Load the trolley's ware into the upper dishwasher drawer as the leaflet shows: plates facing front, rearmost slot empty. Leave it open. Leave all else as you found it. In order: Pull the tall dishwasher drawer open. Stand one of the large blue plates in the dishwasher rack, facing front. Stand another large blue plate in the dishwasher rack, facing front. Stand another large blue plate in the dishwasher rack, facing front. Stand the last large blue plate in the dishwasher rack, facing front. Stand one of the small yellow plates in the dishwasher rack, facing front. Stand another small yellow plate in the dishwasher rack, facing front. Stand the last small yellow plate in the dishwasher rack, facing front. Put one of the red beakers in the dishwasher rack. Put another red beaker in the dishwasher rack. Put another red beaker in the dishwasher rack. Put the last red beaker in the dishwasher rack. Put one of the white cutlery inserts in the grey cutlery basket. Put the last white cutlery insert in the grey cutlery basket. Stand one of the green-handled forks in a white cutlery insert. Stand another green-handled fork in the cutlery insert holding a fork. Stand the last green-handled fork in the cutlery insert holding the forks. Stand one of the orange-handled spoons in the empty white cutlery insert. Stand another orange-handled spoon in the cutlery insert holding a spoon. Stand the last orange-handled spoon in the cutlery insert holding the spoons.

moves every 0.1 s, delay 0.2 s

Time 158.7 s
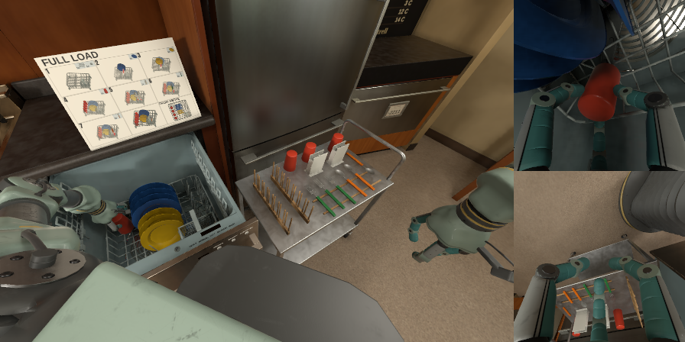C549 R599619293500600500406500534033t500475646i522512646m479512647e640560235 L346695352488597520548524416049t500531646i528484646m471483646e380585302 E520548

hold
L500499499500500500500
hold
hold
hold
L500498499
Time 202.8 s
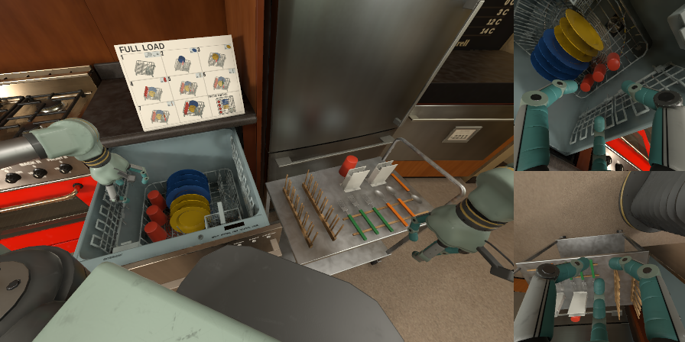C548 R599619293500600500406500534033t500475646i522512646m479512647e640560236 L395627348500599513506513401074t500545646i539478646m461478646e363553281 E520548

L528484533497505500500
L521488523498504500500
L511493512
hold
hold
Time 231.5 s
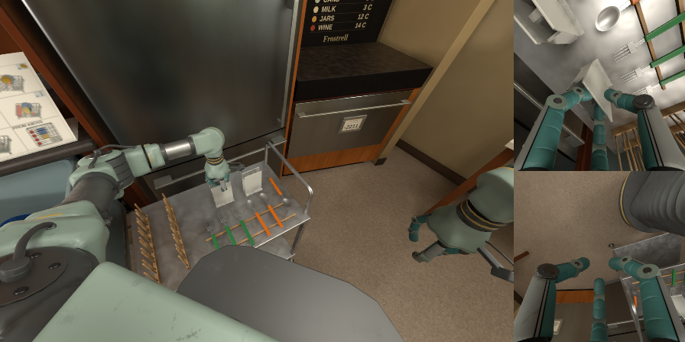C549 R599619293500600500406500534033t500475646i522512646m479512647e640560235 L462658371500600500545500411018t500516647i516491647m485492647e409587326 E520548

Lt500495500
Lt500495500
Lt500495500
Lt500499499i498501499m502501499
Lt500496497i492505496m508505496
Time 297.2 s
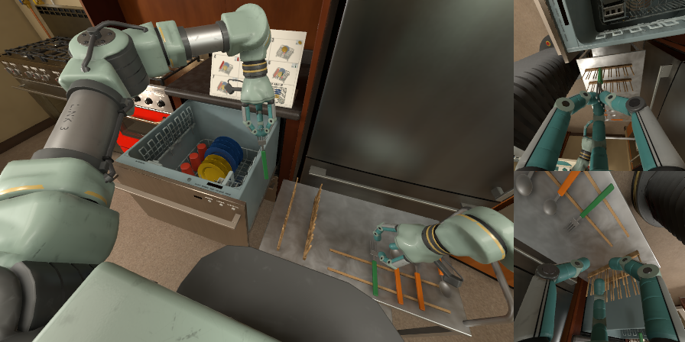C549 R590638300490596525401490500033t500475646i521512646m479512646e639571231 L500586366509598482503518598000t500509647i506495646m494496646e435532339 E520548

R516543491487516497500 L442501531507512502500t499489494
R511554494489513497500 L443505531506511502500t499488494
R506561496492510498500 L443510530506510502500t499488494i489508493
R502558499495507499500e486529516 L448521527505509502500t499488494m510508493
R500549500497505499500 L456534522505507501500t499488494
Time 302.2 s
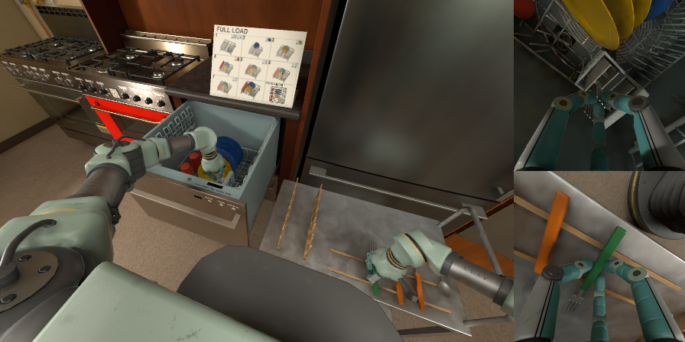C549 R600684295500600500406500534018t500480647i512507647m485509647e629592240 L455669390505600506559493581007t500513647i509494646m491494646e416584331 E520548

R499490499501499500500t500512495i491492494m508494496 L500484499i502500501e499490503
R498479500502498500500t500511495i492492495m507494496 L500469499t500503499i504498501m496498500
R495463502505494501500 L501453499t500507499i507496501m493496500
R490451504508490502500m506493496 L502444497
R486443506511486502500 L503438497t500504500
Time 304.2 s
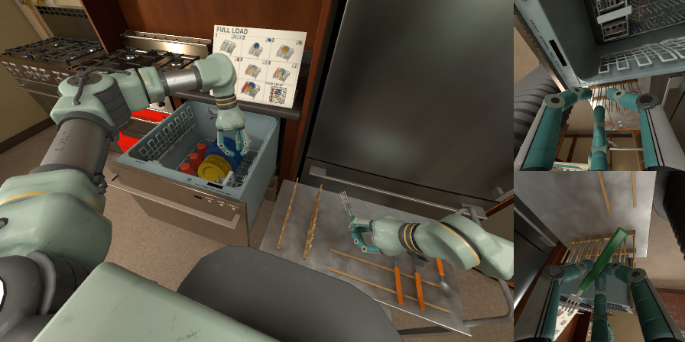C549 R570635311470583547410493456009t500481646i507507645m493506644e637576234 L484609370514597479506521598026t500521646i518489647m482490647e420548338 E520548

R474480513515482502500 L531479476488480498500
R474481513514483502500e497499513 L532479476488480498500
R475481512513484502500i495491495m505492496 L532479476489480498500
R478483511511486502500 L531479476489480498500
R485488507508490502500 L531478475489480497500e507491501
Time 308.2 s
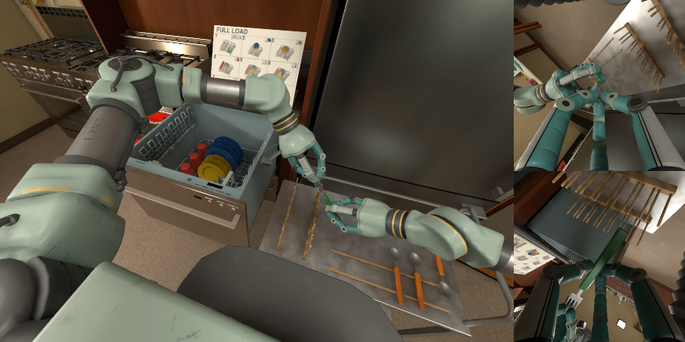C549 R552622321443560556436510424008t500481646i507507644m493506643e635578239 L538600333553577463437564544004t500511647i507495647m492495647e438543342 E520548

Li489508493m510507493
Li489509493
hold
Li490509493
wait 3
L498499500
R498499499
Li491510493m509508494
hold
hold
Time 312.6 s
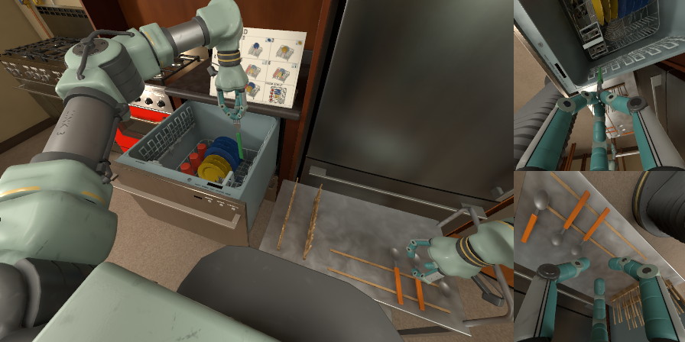C549 R613646291497599512402495520033t500475647i521512646m479512646e641567221 L479586388503600494524505597000t500510646i506497646m493497645e431536340 E520548

R503558498494507498500 L460541520504507501500
R500549499496505499500 L473554513
R499538499 L483560507e495534501
R500521499499502499500 L491564502
L493563501i494510495m505509495
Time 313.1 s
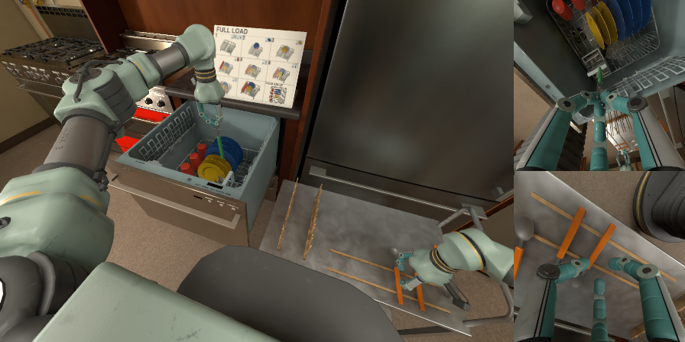C549 R616670289499600500406499533033t500475647i521512646m479512646e637578228 L461603398501600499534501594000t500510646i506497646m493497645e422547339 E520548

L495558500501500500500
L496550500
L499541499t500489495i487507492m512506493
L500533499
L501520498
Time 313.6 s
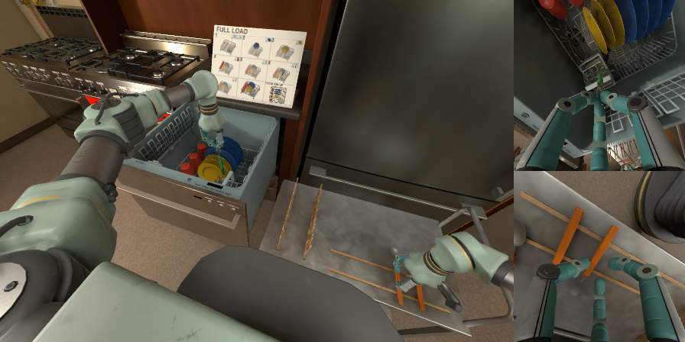C549 R617674289500600500406500534033t500475647i521512646m479512646e636581230 L458629399500600500534500594000t500510646i506497646m493497645e422562338 E520548

L500509498
hold
Li488509491
hold
hold
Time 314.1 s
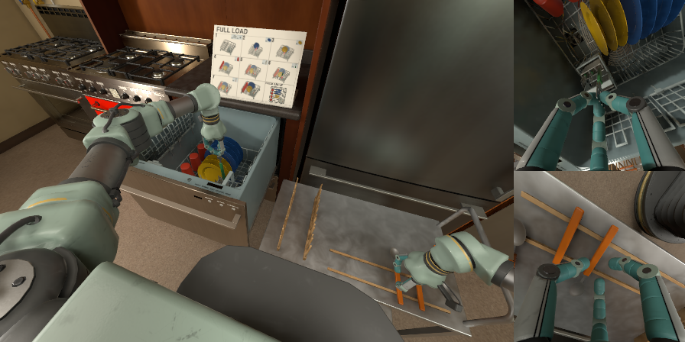C549 R617674289500600500406500534033t500475647i521512646m479512646e636581230 L458637399500600500534500594000t500509646i505496646m493496646e423567338 E520548

hold
hold
R500499500
hold
hold
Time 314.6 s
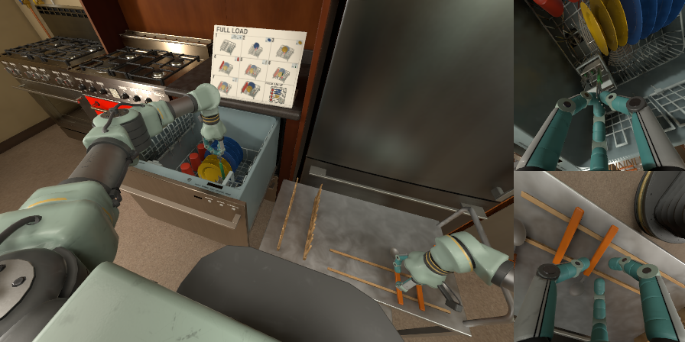C549 R617674289500600500406500534033t500475647i521512646m479512646e636581230 L458637399500600500534500594000t500509647i505496646m493496646e423567338 E520548

Lt500489494i489510492
hold
hold
R500508499e498503506 L500504496501500501500
R499517499500499500500 L500509493502500501500
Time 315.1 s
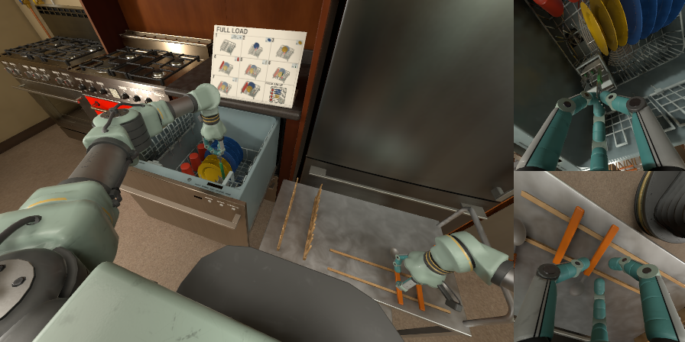C549 R617674289500600500406500534033t500475647i521512646m479512646e636581230 L458637399500600500534500594000t500509646i505496646m493496646e423567338 E520548

R499522499 L500518493
R499519500 L499523496502501500500
R500516500 L499528498501503499500e507513499
R500513499t500505499i497498500m503498500 L497531497501507498500e505516498
R500507499t500506499m504498500 L496532497502512497500
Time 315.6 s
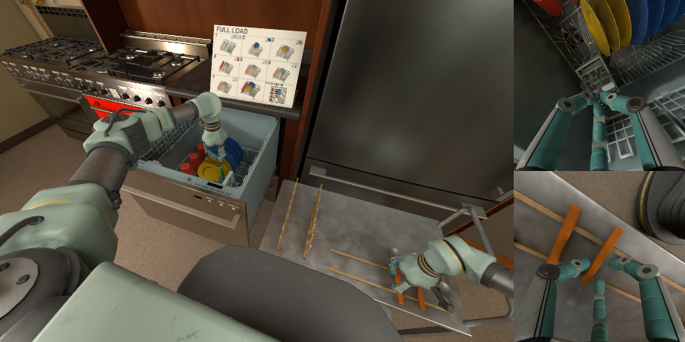C549 R617682289500600499406500533033t500475647i521512646m479512646e635584232 L458644397499600502535498594000t500509646i505496646m493496646e422570337 E520548

Rt500506500i496498500m504497500 L494534495502517497500
Rt500504500i496498500m504497500 L494534496503517497500
Rt500504500i496498500m504497500 L495534497502514497500
Rt500501500i496498500m504498500 L498532499501509498500
Ri496497500m500500499 L500527500501506499500t500492496i492508494m508505495
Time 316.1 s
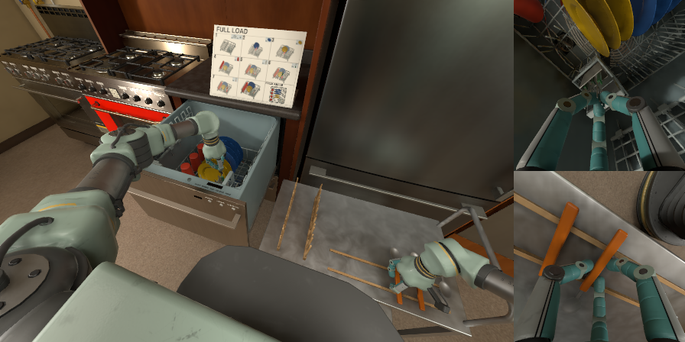C549 R617684289500600500406500533022t500481647i517510647m483510647e634586233 L457659396504600504553494585000t500509646i505496646m493496646e421578335 E520548

Ri496497500m499500500 L501517499t500497498i497503498m503502498
Ri495496500 Lt500501500i501500500m499500500
Rt500500499i495496499 Lt500502500i502499500m498499500
Ri494496499 Lt500503500i503498500m497498500
Rt500505498i496497497m504498498
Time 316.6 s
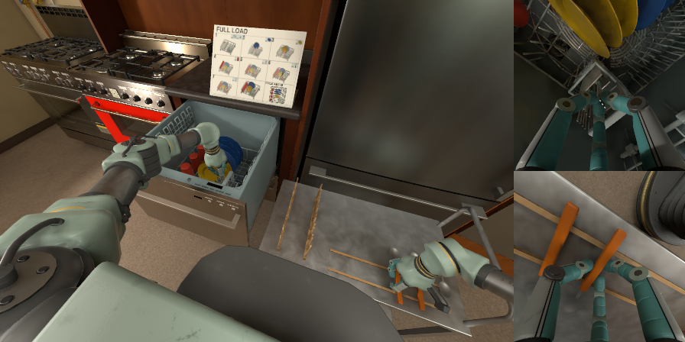C549 R617684289500600500406500533019t500481647i513508648m484509647e634586233 L457669396506600505559493580003t500511647i506496646m492495646e425585333 E520548

Rt500510496i493495495m510495495 L500499499m498499500
Rt500513495i489492492m514492493
R499498499t500512495i489491493m511492494 L500496499
R499490500501499500500i489490493m508493495 L500484499i502499500
R497479500502498500500t500512495i492491494m505494497 L500469499t500503500i506497500m496498501
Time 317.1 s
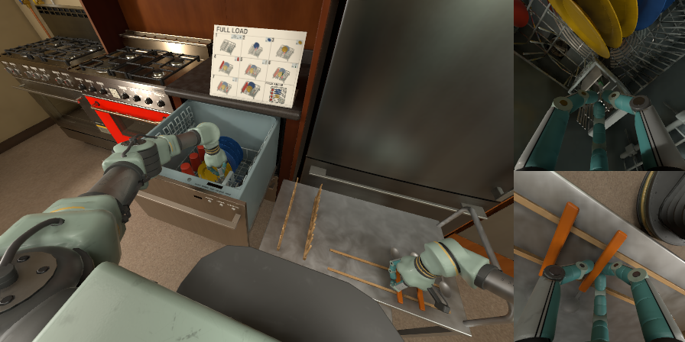C549 R617685289500600500406500533010t500482646i507508645m491507644e634586233 L457669396506600505559493581008t500514647i509494646m490494646e425585333 E520548

R493463503505494501500 L501454498t500507500i509496500m493496501
R487451504508490502500 L502445497e486470505
R482443507511487502500 L503438497
R478442508512485502500 L505435496499499500500m498499500
R474446510513484502500i494490494 L510435492497496500500
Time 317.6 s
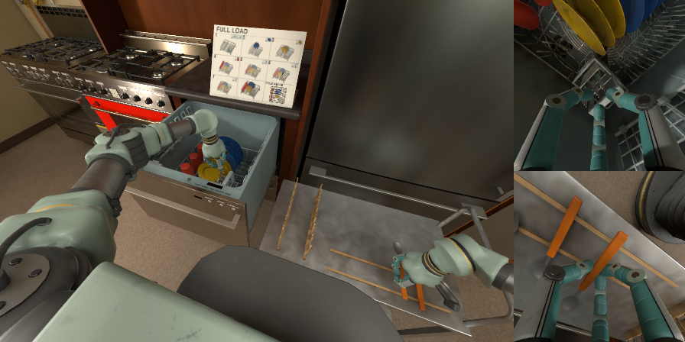C549 R614672291499600507403497525009t500482647i506507645m492507644e636581229 L457653396506600505559492581023t500520647i517490646m484490647e419578334 E520548

R472451513513483503500 L515437488495492500500m499500500
R469459514513482503500 L522444482492487499500
R467466515514482503500i494490495m504493496e502491501 L527453477490484498500
R465472515514482503500 L531464474489481498500
R464476515514482503500 L532471473489481498500
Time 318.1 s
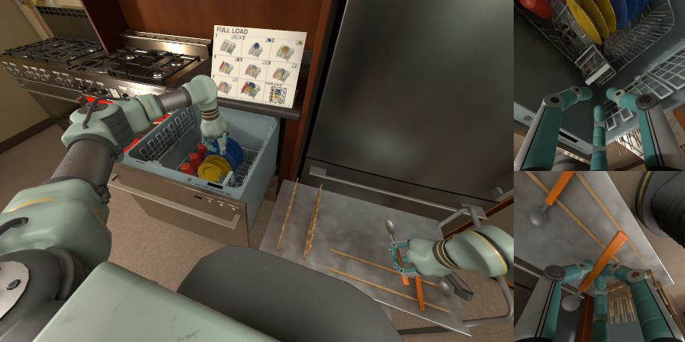C549 R602650297491596525400491499009t500482647i506507645m492507644e640573223 L464626392506600500549497587025t500521647i518490646m482490647e416563336 E520548

R463478516514482503500 L531476473488480499500e517481507
R463480516514482503500t500513494i495489495m503494497 L531478473488480499500
R463481516514483503500 L531478473488480498500
R463480517515483503500 L531478472488480498500
R463480517515482503500 L530478473488480498500
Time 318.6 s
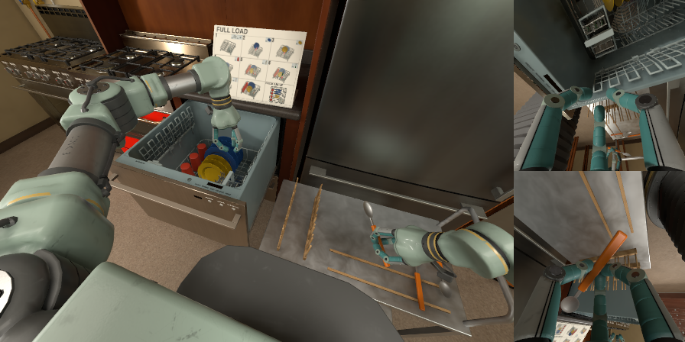C549 R585639305478589541405491469009t500482647i506507645m492506644e640572225 L478614380511598485521513597025t500521647i518490646m482490647e421553338 E520548

R464480517515482503500 L530478473489480498500
R464480517514482503500e496503518 L530479473489480498500
R464480517514483503500m502494498e495503520 L530479472489480498500
R463480517514483503500e494503522 L530479472488480498500
R464481516514483502500i496489495 L531479473488480498500
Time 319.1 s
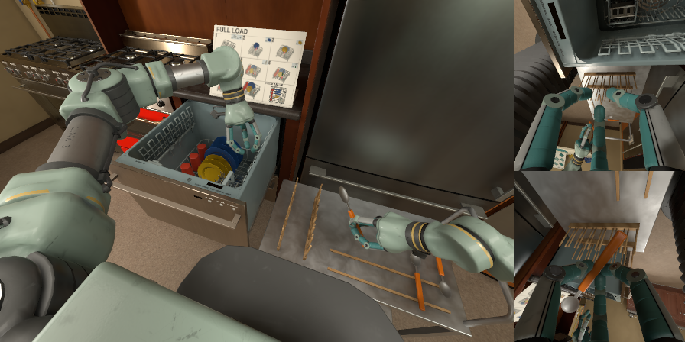C549 R569631313461577551418497443009t500482647i506507645m492506644e638574230 L492604367521594473492529595025t500521647i518490646m482490647e424547339 E520548

R467482515513484502500 L531478473488480498500
R472484512511486502500 L531478472489480498500
R482489508507491502500 L530478472489480498500e505488500
L530479472489480498500
R498498500 L530480472488480498500
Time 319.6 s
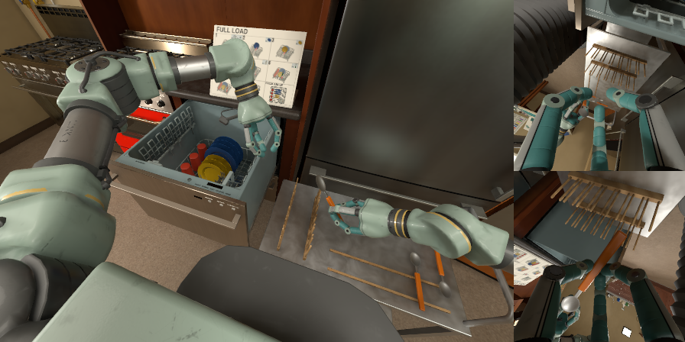C549 R554623320446565554434507425009t500482647i506506645m491506644e636576239 L507595355533588465464546581025t500521647i518490646m482490647e426543339 E520548

Rt500514493i497489496m501494498 L532483471488480498500
L535490471488480498500
L538499472489481498500
L536508476491484498500e516504504
L529512482494488499500
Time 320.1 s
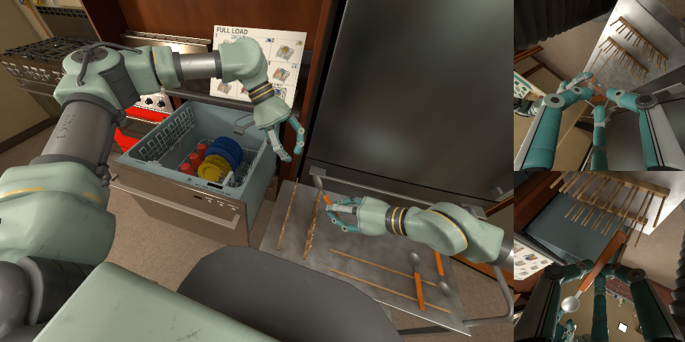C549 R553623321445564553435507424009t500482647i507506645m491506644e635576241 L522588343546580462444560557025t500521647i518490646m482490647e428539339 E520548

L518509489497493499500
hold
hold
Rm500493499 L499499499
hold
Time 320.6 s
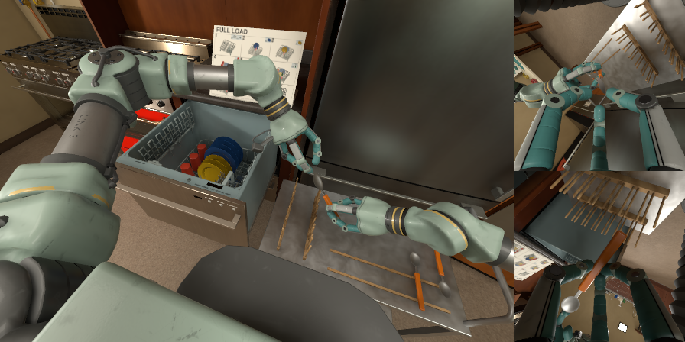C549 R552623321445564553435507424009t500482647i507507645m491506644e635576240 L532592337553577463437564544025t500521647i518490646m482490647e433540341 E520548

hold
R499499499502499500500 L503504496
R499499499503498500500 L507510494
L509514491
L509514492
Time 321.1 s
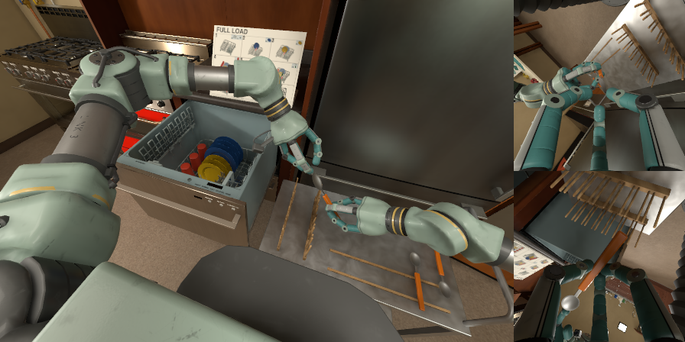C549 R552622321444563554436508424009t500482647i507506645m491506644e635576240 L533593336553577464437564544025t500521647i518490646m482490647e433540341 E520548

L508512492
L507511493
R498498499 L505507495
hold
hold
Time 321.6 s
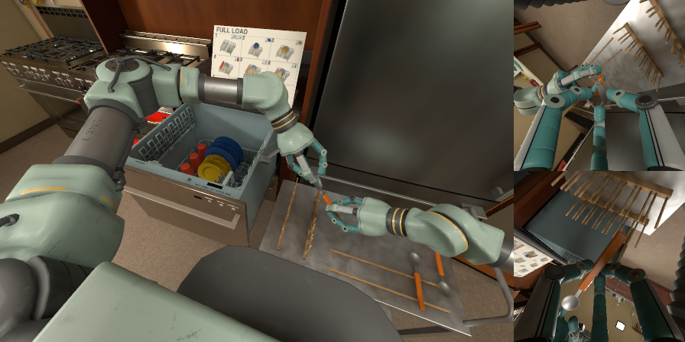C549 R552623321444563554437509423009t500482647i507506645m491506644e635576240 L537599333553577463437564544025t500521647i518490646m482490647e437544342 E520548

Lt500495500i497502500m504502500
Li496502500
Lt500494500i496502500m505502500
R499499499 Lt500494500i496502500m505503500
Lt500494500i496502500m505503500
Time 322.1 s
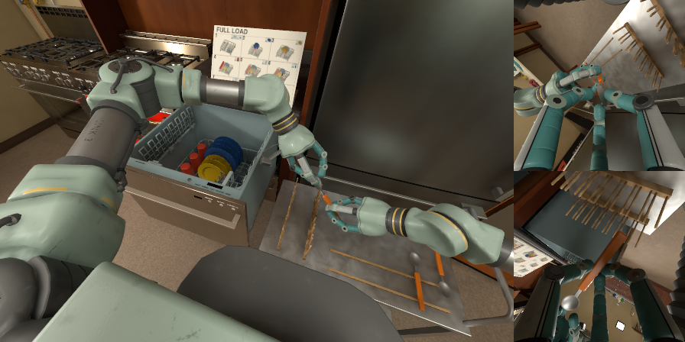C549 R552622321444563554437509423009t500482647i507506645m491506644e635576240 L537600333553577463437564544018t500517647i515491646m485491647e437544342 E520548

Lt500494500i496502500m505503500
Lt500498500i496502500m505503500
Lt500500499i498501500m500501499
Lt500494497i495503497m506504496
Lt500489494i491506494m510507493
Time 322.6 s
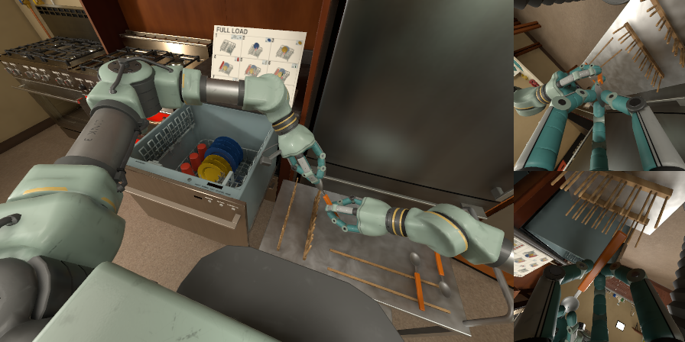C549 R552622321444562554437509423009t500482647i507506645m491506644e635576240 L537600333553577464437564544008t500511648i511493647m490494648e437544342 E520548

Lt500486493i488508492m513509492
Li491508494
Lm509509494
Lt500489494i493508495m508509494
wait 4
Lt500488494i494508495m507510494
R498499499
hold
hold
hold
R499499499t500511495i497494498m501496499
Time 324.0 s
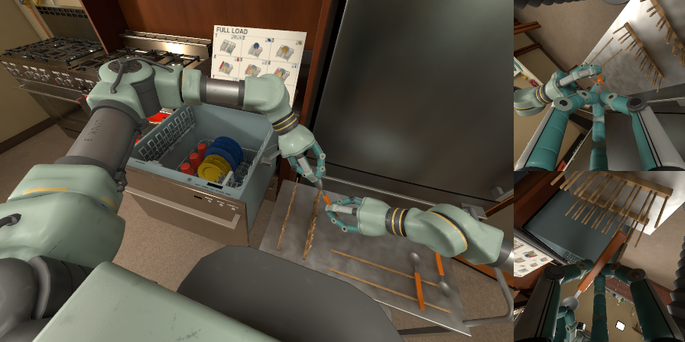C549 R552622321444563554437509423009t500482647i507507645m491506644e635577240 L537600333553577464437564544002t500510647i507495645m494495645e437544342 E520548

Rt500504498i499497499m500498499
Rt500499500i501500500m499500500 Li495509495m506511494
Rt500498500i502501500m498501500
Rt500497500i503501500m497501500
Rm497501500
hold
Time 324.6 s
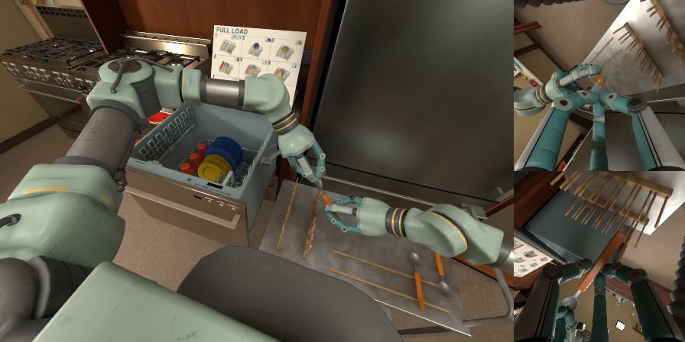C549 R552623321444562554437509423013t500479647i507508645m490507644e635577240 L537600333553577464437564544002t500510647i507495645m493495645e437544342 E520548

Rt500501500i505502501m497501501
R500497498t500499500i509504501m494503502 L497498500t500487493i496508496m505511495
R507492492t500497500i511504501m492504502 L488496506500501500500
R516487485499502500500 L478493514501503501500
R526490480495507499500m495502501 L472491519504508501500
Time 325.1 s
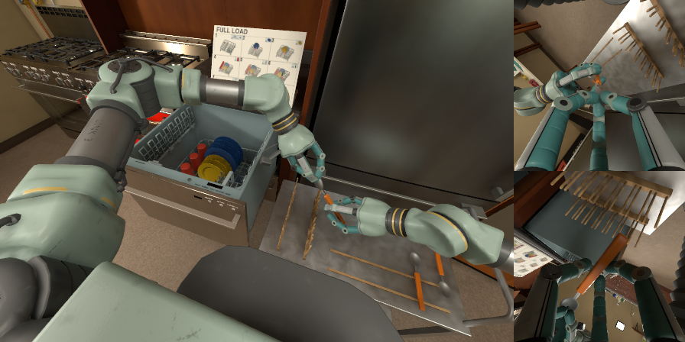C549 R552622320444563554437509423023t500477647i515510646m485509645e635577240 L537600333553577463437564544002t500510647i507495645m493495645e437544342 E520548

R533498479491512499500e510484473 L471489520508514502500
R537506480488516498500i501500500 L474488518510518503500e501490499
R539511481487517498500m499501500 L476488518511519504500t500486492i497508496m504511495e504487499
R539512481486517498500 L478489517511520504500e506486499
R539513481486517498500 L478489516512520504500
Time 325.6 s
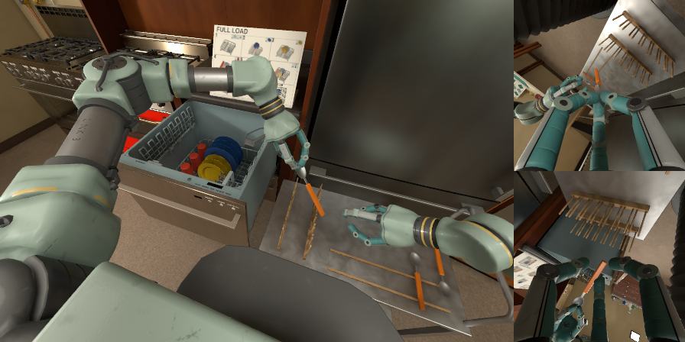C549 R566621312453569555426502433033t500475647i521512646m479512647e639570229 L525596342544582462445558560002t500510647i507495645m493495645e433543341 E520548

R539512482486517498500 L477489516512520504500
R539511482486518497500 L477489516511520503500
R539511482486518497500 L477490516511520503500
R538511482486518497500 L477489516511520504500
R538512482486517498500 L477489516512520504500
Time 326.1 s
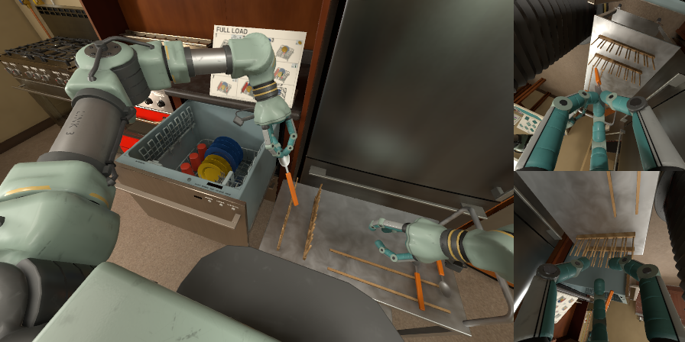C549 R584628304469582549411493456033t500475647i521512646m478513647e641566219 L515592350528590466465542583002t500510647i507495645m493495645e434537340 E520548

R538512482487517498500 L477489516512519504500
R539512482487517498500 L476490516511519503500
R539512482486517497500 L475490517511519504500
R539512483486517497500 L472491518511520504500i498509497m504510495
R539512483486518497500e501494500 L469493521512520504500
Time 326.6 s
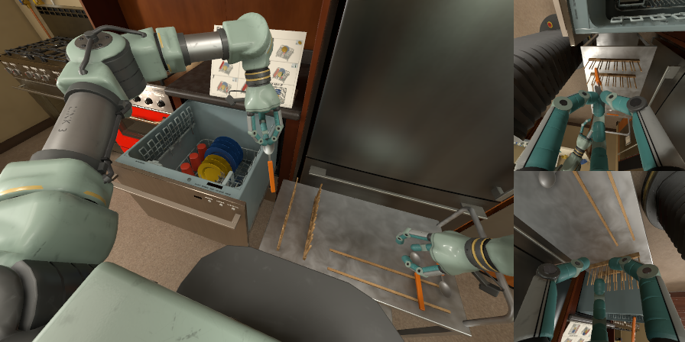C549 R603634296483591537402489483034t500475647i521512646m478513647e641564212 L505587358514596477490525596002t500510647i507495645m493495645e433533340 E520548

R539512483486518498500 L463495525511519503500
R538513483486518498500 L458499528511519503500
R537519484486517498500 L453506531510518503500
R534527485487517497500 L452515532510516503500
R527539488488515497500 L458530528508512502500e479525498
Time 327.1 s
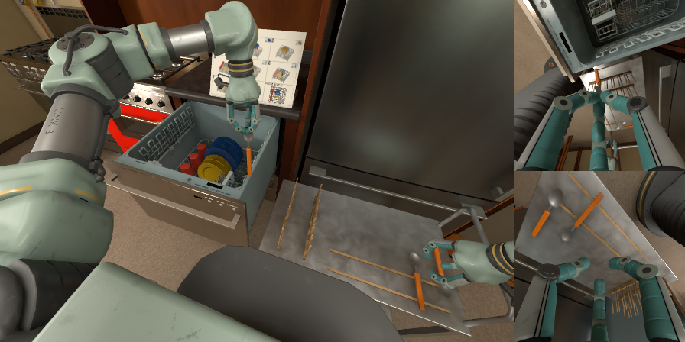C549 R621640288494598519401492513034t500475647i521512646m478513647e642562211 L489586369504600491519508598002t500510647i508496645m494495645e427533338 E520548

R519549491490513498500 L467544521505509502500
R510557495492510499500 L479556512503505501500
R504559498495507499500 L487561505
R500551499496505499500 L492563501
R499539499 L494562500
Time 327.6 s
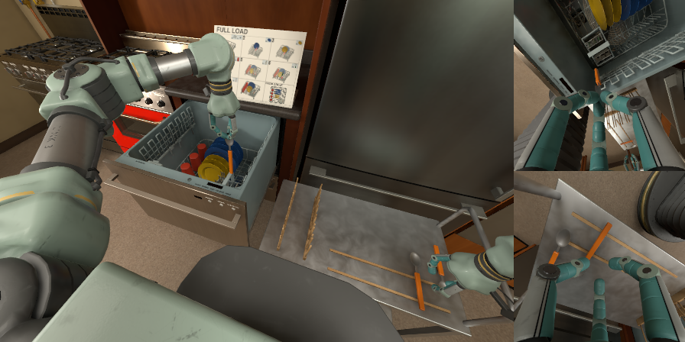C549 R631661283499600503406498534034t500475647i521512646m478513647e641569218 L474603380500600499535500594002t500510647i508496645m494495645e418545337 E520548

R499521499499502499500 L495556500
R499508499500501499500 L496550500
L498540500
L499533499
L500520499
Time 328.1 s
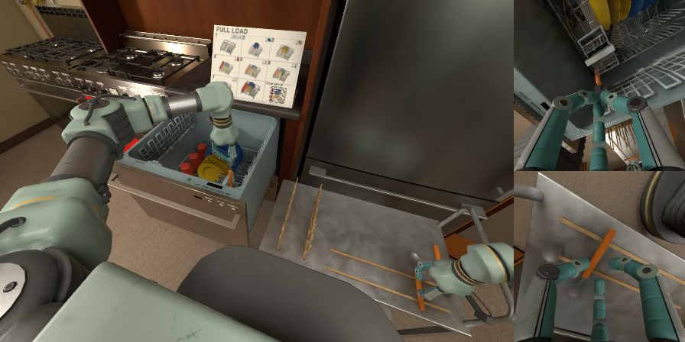C549 R631674283500600500407500538034t500475647i521512646m478513647e638577224 L472629380500600500534500594002t500510647i508496645m494495645e417561336 E520548

hold
L500501499
L499499499
hold
hold
hold
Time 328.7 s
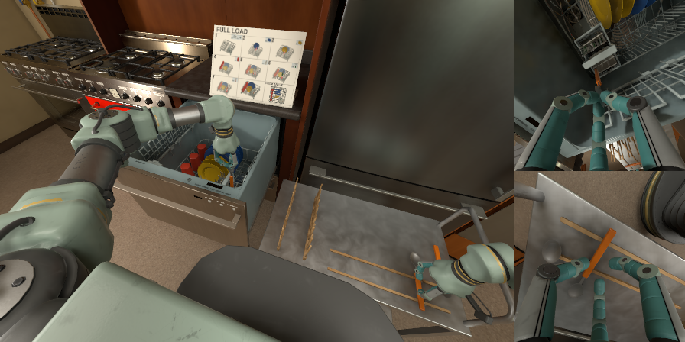C549 R631674283500600500407500538034t500475647i521512646m478513647e638577224 L472637381500600500534500594002t500510647i508496645m494495645e417567336 E520548

hold
R500499500
R500498500
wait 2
R500508499 L497502495503501497500
R500517499500499500500 L496507491506501495500
R499522499 L496516491506501495500
R498519500 L498521494504500497500
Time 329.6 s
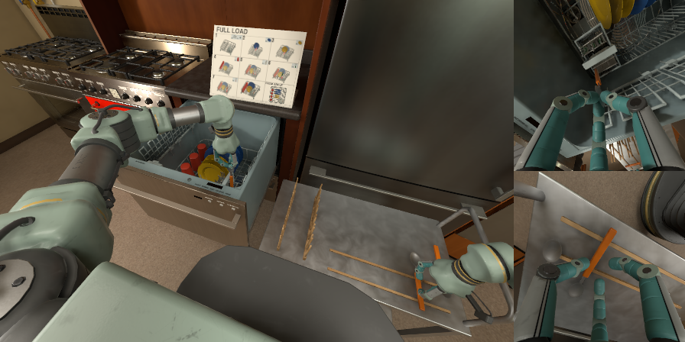C549 R632675284500600500407500538034t500475647i521512646m478513647e638577224 L472637380501600501535499594002t500510647i508496645m494495645e417567336 E520548

R498516500500499500500 L500528497502498499500
R500513500t500505500i497498500m504498500 L501531497502494500500
R500507499t500506500i496498500m504497500 L502534495503488500500
Rt500506500i496498500m504497500 L502535493504483501500
R499499499t500506500i496498500m505497500 L502536493504483501500e510517499
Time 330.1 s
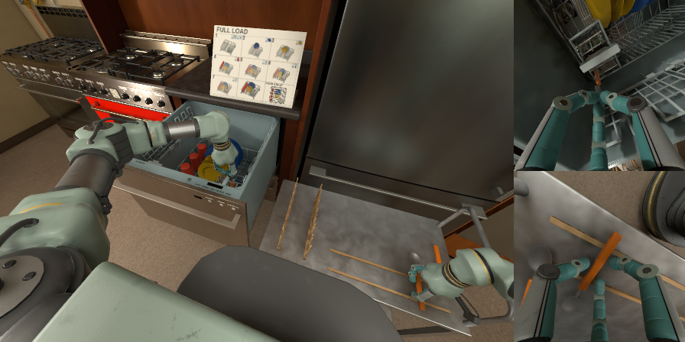C549 R632684284500600500407500536032t500476647i521512646m479512647e636583227 L471647378505600507533492594002t500510647i508496645m494495645e413573333 E520548

Rt500506500i496498500m505498500 L502535494503485501500
Rt500501499i496497500m505497500 L500533498502490500500
Rt500500499i495497500m500500499 L499530499501494500500t500489494i497505498m504506497
Ri495496499m499500499 L499519500t500496498i499502499m501503499
Ri495496499 Lt500501500i501500500m499500500
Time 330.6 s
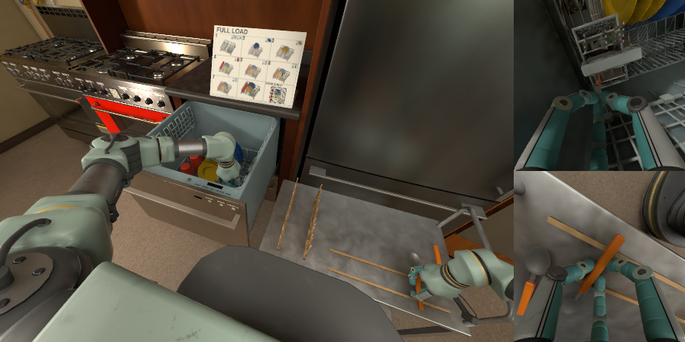C549 R632685284500600500407500536020t500483648i516510647m485510647e636583227 L472664376501599512511488599002t500510647i508496645m494495645e416581332 E520548

Ri495496499 Lt500502500i502499500m498499500
Rt500504498i497497498m503498499 Lt500502500i502499500m498499500
Rt500508496i493495495m508495496
R499497499t500512494i488492492m513492493 L499496499
R498489500501499500500t500512495i488491492 L499485500m498500500
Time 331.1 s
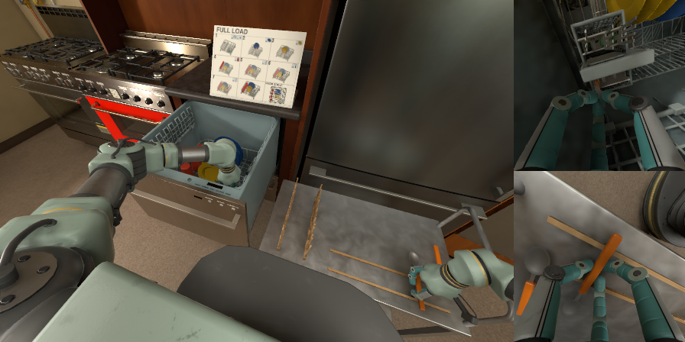C549 R631685284500600500407500536018t500481647i512508647m484510646e636583227 L472669376501599513509487599007t500513647i509494645m492494645e417584331 E520548

R496478501502498500500t500512495i491491494m507494496e505486497 L499472500t500504500i504498501m495498501
R490462504505494500500i494490495m503494498 L500457499t500508500i508496501m491496501
R483451506508490501500i495490496m502494498 L501448498500499500500
R477443508511486502500i496490496 L503441498i505497501
R474442509512484502500 L504438497
